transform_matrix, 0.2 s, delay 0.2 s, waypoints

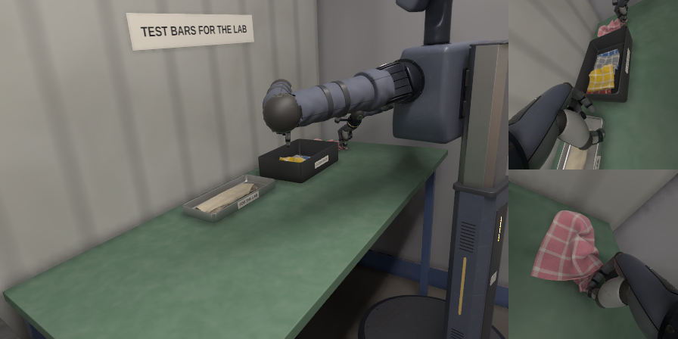R 647 -333 15, 4 -1 -100, 93 -38 4, 0, tips 15 45 123, 16 55 124, 6 44 66, -9 40 58, -21 39 53. L 446 252 203, 0 0 -100, -76 66 0, 20, tips 15 -23 124, 15 -72 126, 7 -43 74, -10 -41 66, -22 -39 60. Base. Camera -492 1146 530, 75 -58 -31, -63 -77 -9
right matrix: 0.377 0.925 0.037 0.647 0.926 -0.377 -0.013 -0.333 0.002 0.039 -0.999 0.015; gripper: 0.000; thumb: 0.015 0.045 0.123; index: 0.016 0.055 0.124; middle: 0.006 0.044 0.066; ring: -0.009 0.040 0.058; little: -0.021 0.039 0.053
left matrix: -0.655 -0.756 0.000 0.446 -0.756 0.655 -0.005 0.252 0.003 -0.003 -1.000 0.203; gripper: 0.020; thumb: 0.015 -0.023 0.124; index: 0.015 -0.072 0.126; middle: 0.007 -0.043 0.074; ring: -0.010 -0.041 0.066; little: -0.022 -0.039 0.060
base: 0.000 0.000 0.000

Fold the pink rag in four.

right matrix: 0.378 0.925 0.031 0.652 0.926 -0.378 -0.014 -0.337 -0.001 0.034 -0.999 0.009; thumb: 0.016 0.053 0.120; index: 0.017 0.046 0.121; middle: 0.006 0.045 0.063; ring: -0.010 0.041 0.057; little: -0.021 0.040 0.052
left matrix: -0.661 -0.750 -0.001 0.449 -0.750 0.661 -0.004 0.252 0.004 -0.002 -1.000 0.203; thumb: 0.014 -0.022 0.125; index: 0.015 -0.071 0.126; ring: -0.010 -0.040 0.066; little: -0.021 -0.039 0.060
base: 0.000 0.000 -0.001
